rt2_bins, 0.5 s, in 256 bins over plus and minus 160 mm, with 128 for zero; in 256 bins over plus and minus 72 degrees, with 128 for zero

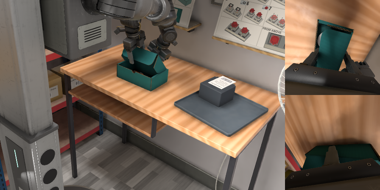R 632 18 858, 0 37 -93, 1 -93 -37, 0. L 537 44 925, 29 1 -96, 96 1 29, 77. Base. Camera -614 -888 1584, 68 52 -51, 63 -77 5

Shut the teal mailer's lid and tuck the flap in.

0 128 128 128 128 128 128 255 131 128 120 128 130 128 99 128 128 128
